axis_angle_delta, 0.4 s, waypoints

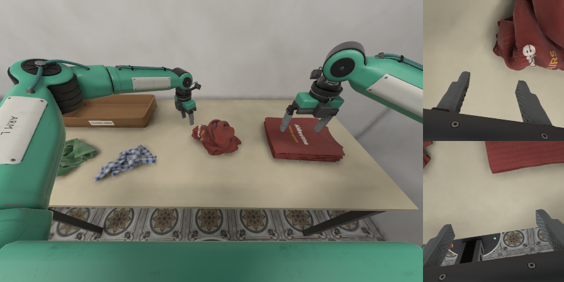R 493 -308 1063, 1 0 -100, -1 -100 0, 110. L 704 122 928, 0 0 -100, -76 -65 0, 62. Base. Head 0 48. Camera 135 -2 1394, 67 0 -75, 0 -100 0

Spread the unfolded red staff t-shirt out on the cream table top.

right position: 0.0 0.1 0.0; rotation: -0.15 0.62 0.77 0.6
left position: 1.0 -2.0 -6.0; rotation: -0.25 -0.45 0.86 0.8
base: 0.0 0.0 0.0
head: -0.9 0.2
